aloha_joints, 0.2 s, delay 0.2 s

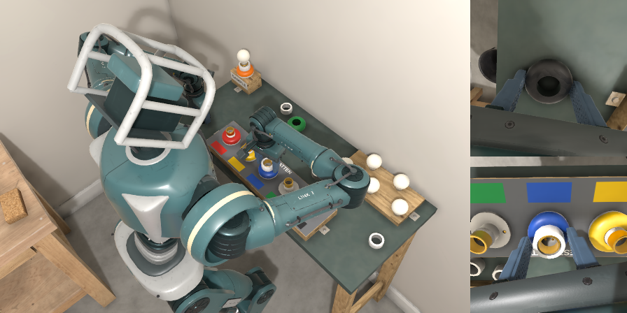R joints 77 17 -93 109 -104 88 81, 347 -1 71, 0 -1 -100, -22 98 -1, 50. L joints 85 78 -113 118 -105 65 -136, 343 355 14, 1 0 -100, 0 -100 0, 62. Torso joints 391. Base. Camera -130 -609 1195, 30 50 -81, 76 -64 -11
[1.480, 1.356, -1.979, 2.057, -1.841, 1.143, -2.375, 0.56, 1.339, 0.291, -1.625, 1.910, -1.822, 1.543, 1.410, 0.45, 0.391, 0.000, 0.000, 0.000]

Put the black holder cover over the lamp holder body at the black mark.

[1.474, 1.352, -1.982, 2.053, -1.846, 1.135, -2.373, 0.49, 1.404, 0.289, -1.696, 1.906, -1.781, 1.468, 0.451, 0.45, 0.394, 0.000, 0.000, 0.000]
